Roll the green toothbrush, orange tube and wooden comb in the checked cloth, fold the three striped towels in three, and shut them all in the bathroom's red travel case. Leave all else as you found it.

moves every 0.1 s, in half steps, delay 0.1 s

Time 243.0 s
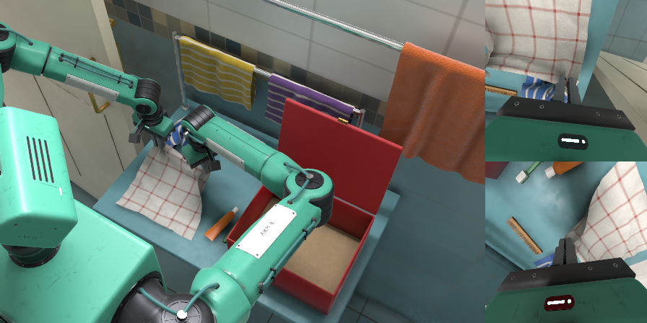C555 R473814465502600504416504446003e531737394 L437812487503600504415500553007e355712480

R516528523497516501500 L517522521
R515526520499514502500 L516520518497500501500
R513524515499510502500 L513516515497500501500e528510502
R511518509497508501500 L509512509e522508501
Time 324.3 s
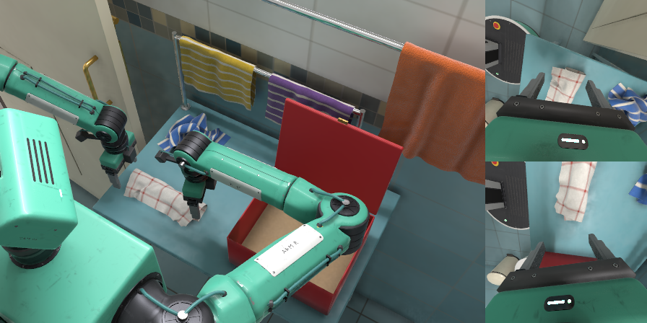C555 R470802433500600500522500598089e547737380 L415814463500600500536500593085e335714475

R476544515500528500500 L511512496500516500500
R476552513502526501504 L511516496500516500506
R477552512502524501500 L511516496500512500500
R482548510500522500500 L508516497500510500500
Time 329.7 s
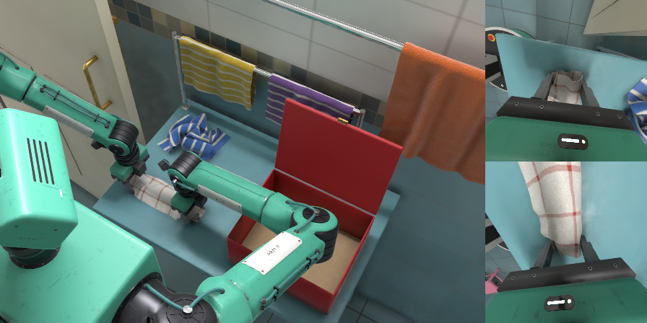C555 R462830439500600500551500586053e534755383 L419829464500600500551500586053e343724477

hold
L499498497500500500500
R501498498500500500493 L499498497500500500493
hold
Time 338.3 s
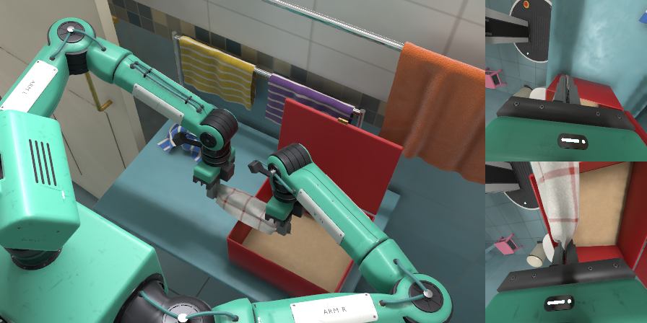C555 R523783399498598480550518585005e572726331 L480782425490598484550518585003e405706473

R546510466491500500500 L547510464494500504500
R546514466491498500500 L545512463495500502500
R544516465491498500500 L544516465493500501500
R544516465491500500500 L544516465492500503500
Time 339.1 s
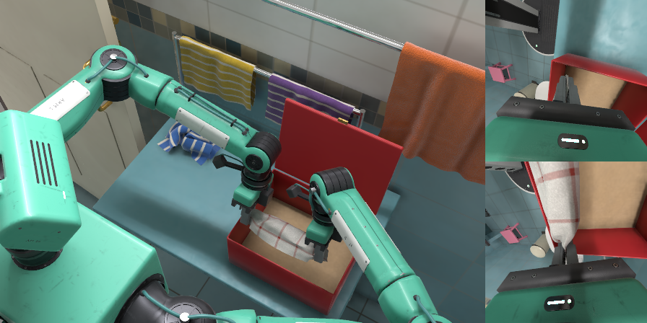C555 R543789385496595469549529582005e574725314 L500788410484596475549529582003e427715462

R505500494 L505502494
hold
hold
hold
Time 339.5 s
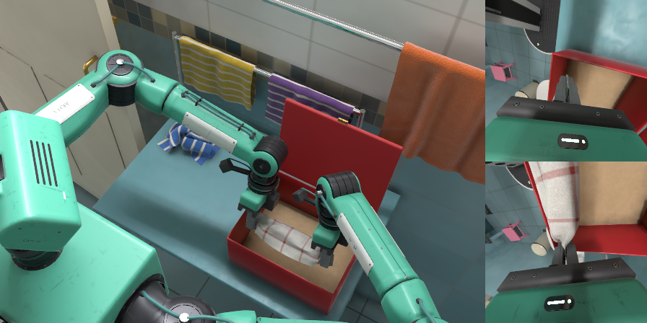C555 R546790383496594467549531582005e574724313 L503789408483595474548531582003e429716460

hold
hold
R496496500 L496498500
L495498502
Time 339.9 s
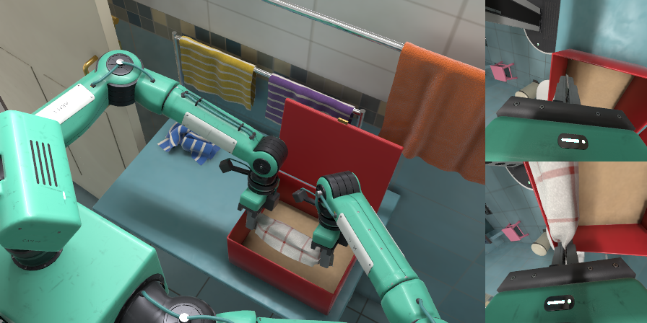C555 R546790383496594467549531582005e574724313 L503789408484595474548531582003e429716460

R496498500
R496498500
L496498498
R498500499 L496500498
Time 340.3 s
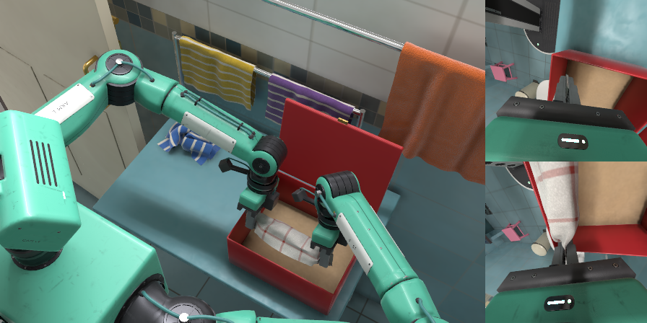C555 R545790383496594467549531582005e574725313 L502789409484595474548531582003e429716460

R497508501 L496508498
R496518500 L496518498
R497530501 L497530501
R497538501 L497538501
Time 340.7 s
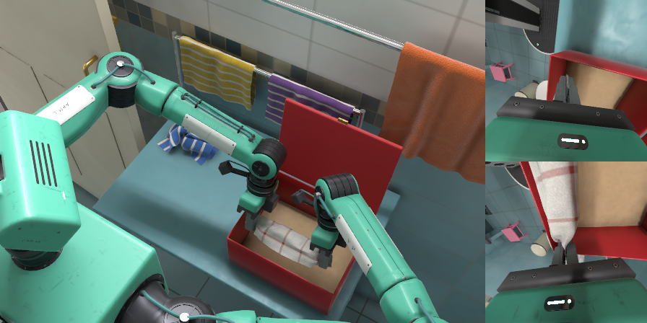C555 R545793383496594467549531582005e574725313 L502792409483595474548531582003e429717460

R497542501 L496542500498498499500
R497542501 L496544498
R496542500 L497542501e509522491
R497542501 L496542498
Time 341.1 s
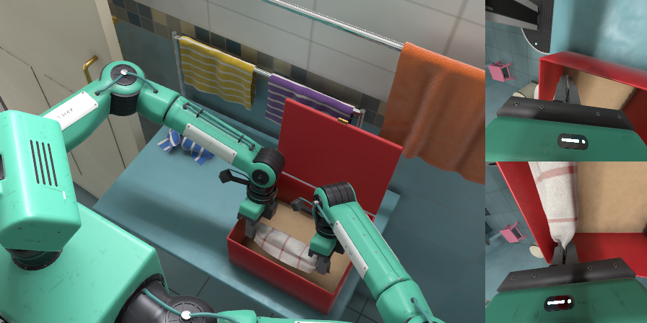C555 R545803384496594467549531582005e573729315 L502802409484595473548532582003e429724459

R497542501 L498540499
R497540503 L496542500
R497536503 L496538500
R497530501 L497532501
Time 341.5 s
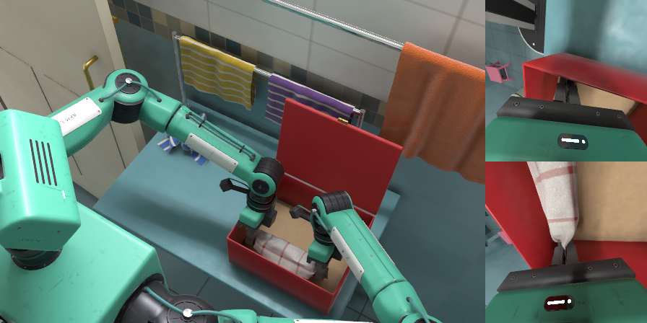C555 R545812384496594467548531582005e572733317 L502812409484595473548532582003e430729458

R498522499 L497522501
R496516500 L496514498
R497506501 L496506498
hold
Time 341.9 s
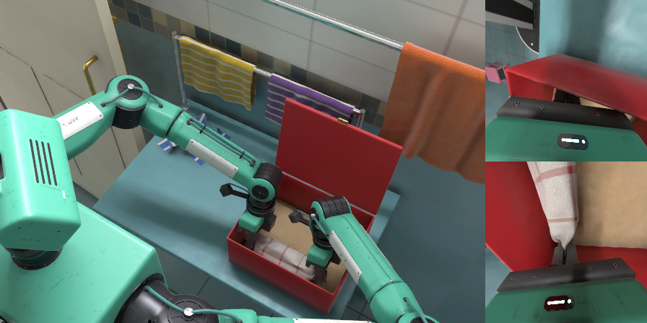C555 R545817384496594467548531582005e572735318 L502817409484595473548531582003e430732457

hold
L498498499
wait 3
R496502498499500502500 L498502499
R496506498 L498506499
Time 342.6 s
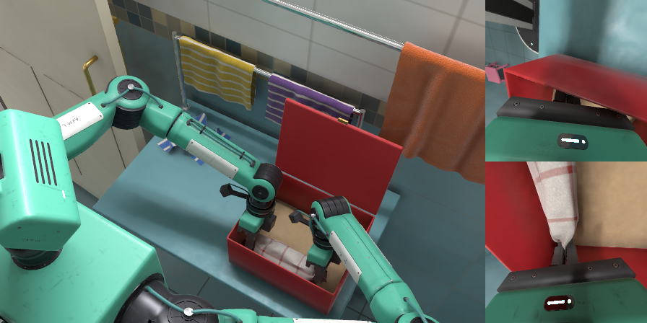C555 R545817384496594467548531582005e572735318 L502817409484595473548531582003e430733456

R498508499 L498508499
R498510499 L498508499501502498500
R496510498 L498508499
R496508498 L496510498
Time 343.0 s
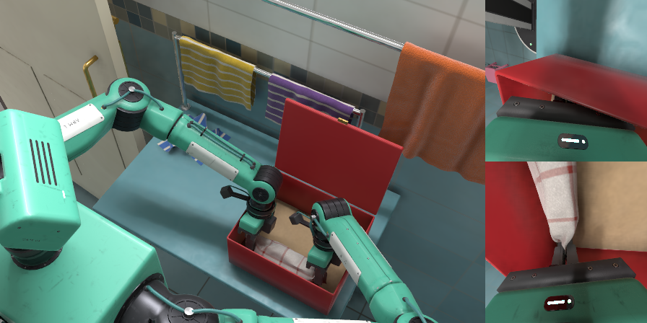C555 R545820384495594466548532582005e572736318 L502819409484595474549531582003e430734456

R498508499 L496510498
R497510501 L498510499
R498510499 L498508499e507504494
R496508498 L498510499e507502494
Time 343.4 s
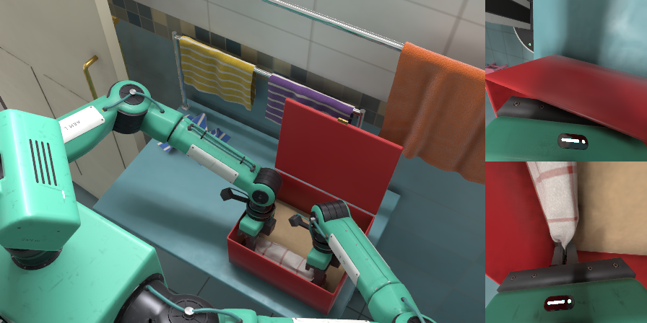C555 R545823384495594466548532582005e571737319 L502822409484595474549531582003e430736455

R496508498 L498508499
R496508498 L496508498
R495508496 L495508498
R494506495 L494508495
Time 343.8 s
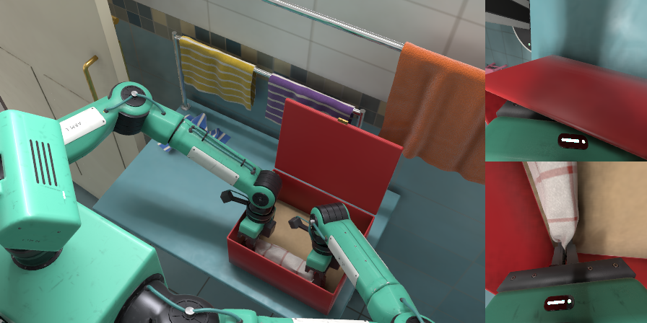C555 R545825384495594466548532582005e571738319 L502824409484595474549531582003e431736455

R494506493 L494508493
R494506493 L494506493
R494504493 L495504496
L495502496
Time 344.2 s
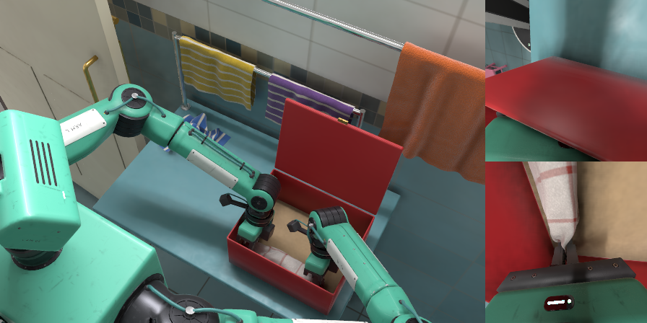C555 R544827383495594466548532582005e571739319 L501826408484595474549531582003e431737454

R496498498
hold
hold
R498498499
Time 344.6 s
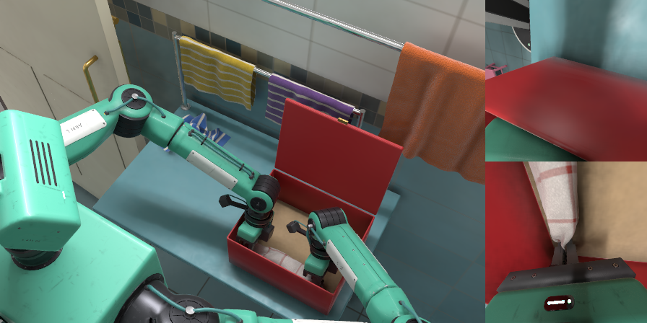C555 R544827383495594466548532582005e571739318 L501826407484595474549531582003e431738454

hold
hold
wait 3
R498500499500500500510 L496500498500500500510
R496502498500500500515 L496502498500500500517
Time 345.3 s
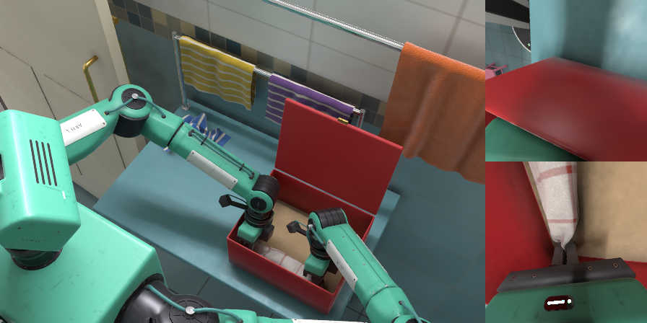C555 R544827383495594466548532582005e571739318 L501826407484595474549531582003e431738454

hold
R498498499500500500508 L498500499500500500508
hold
hold
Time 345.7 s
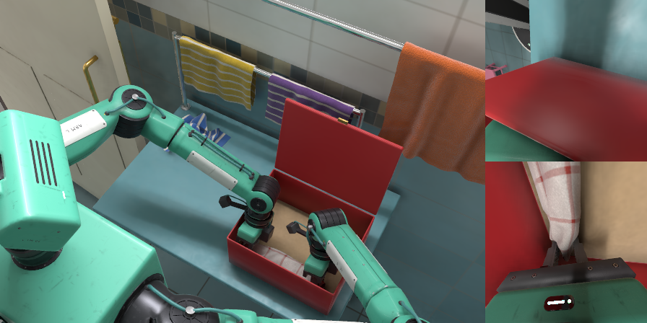C555 R544827382495594466548532582028e571739318 L501827407484595474549531582028e431738454

hold
R497486503 L498486504
R499474508 L501474507
R499460513501500498500 L504460511
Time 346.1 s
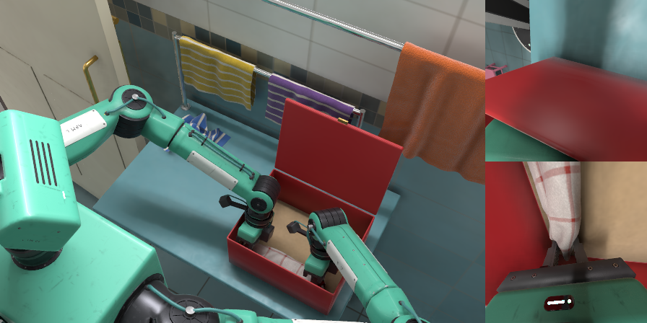C555 R544827383495594466548532582028e571739318 L501826408484595474549531582028e431738454

R498452514 L506452511
R498448514e506478511 L505448513e504468506
R501448513501500498500 L504448511
R503446512 L504446511503500499500
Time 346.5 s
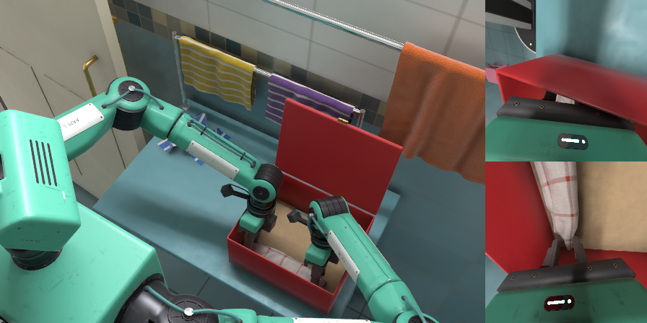C555 R544817386496594467548531582028e572735319 L503817410484595474549531582028e430732456

R501446512503500497500 L506448511505500498500
R501446512507500499500 L506448511506500496500
R501446512509502500500 L504448511506500496500
R501446512512502499500 L504448511509500495500e500460504
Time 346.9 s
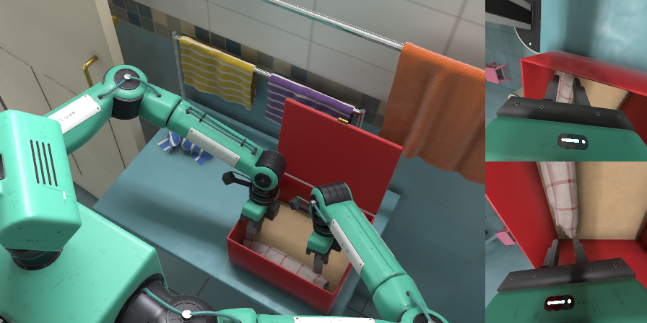C555 R545806389497595470549528583028e573731318 L504805413485596477549528583028e430725458

R502446510512502499500 L504450511510502493500e504458502
R502448510513500499500 L504450511510500493500
R500452511513500499500 L502452510510498493500
R496454514513496499500 L494454513511494494500
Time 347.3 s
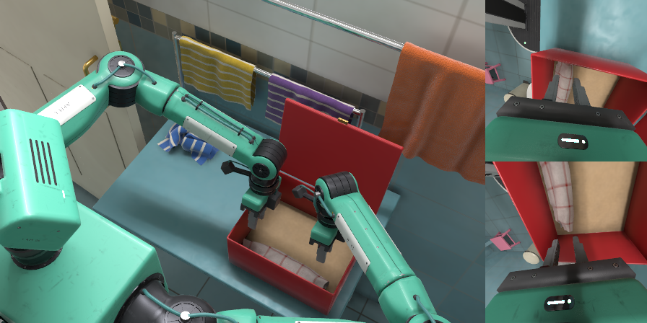C555 R546795391497598479550520584028e574726314 L506794415490598483550520584028e429716460

R493454516515490500503 L488456517511490494500
R491458516515486500500 L482460520511484494500
R490466513514484502500 L479466521511482496500e482462510
R491474509511486500500 L481474518510486498500
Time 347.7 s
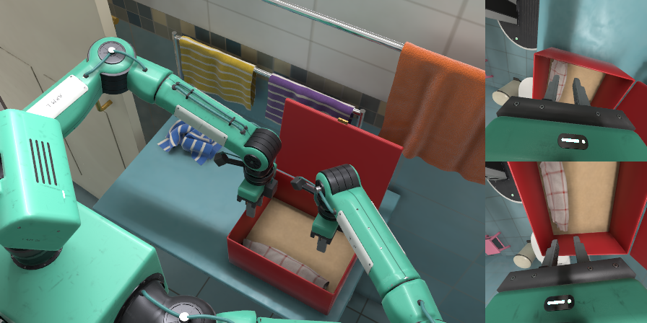C555 R545785395498599490544510589031e574723311 L504785419495599491544510589028e426708462

R493482506508490501500 L486482511507490499500
R496490505504494500500 L491490505
hold
R496498498
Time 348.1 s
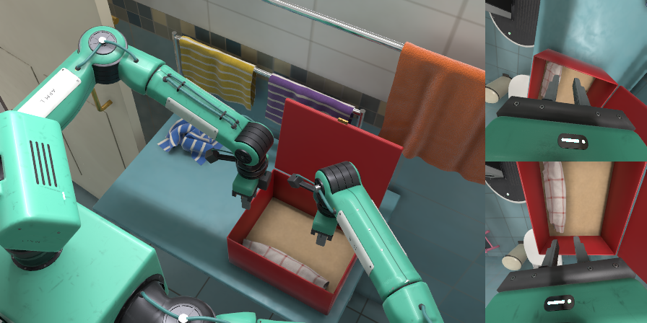C555 R544781396498600496537505593031e574723310 L501781421497600496537505593028e423702463

hold
hold
hold
R482496510500494500500 L480498511501494498500
R464492521502488501500 L461498522502486496503
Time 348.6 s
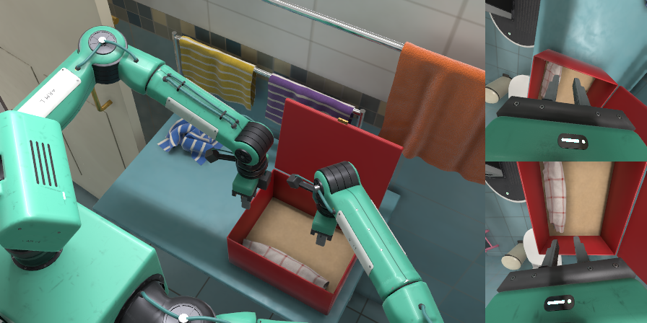C555 R544781396498600496537505593031e574723310 L501781421497600496537505593028e423702463

R447490535503480499500e501496551 L442498535503480497500
R438488545503476499500e499498565 L432500544503476497500
R436490550504474500500 L428500549503474497500
R438494549504472500500 L430498548503472499500e430486528
